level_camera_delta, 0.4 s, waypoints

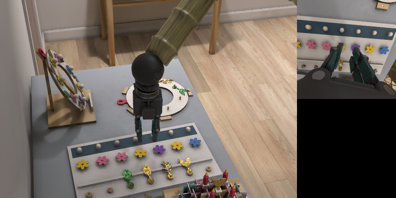R 3 865 936, 0 100 1, 100 0 7, 30. Camera 961, 1 62 79, 100 -1 0

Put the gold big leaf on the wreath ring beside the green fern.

R514521380499478500500
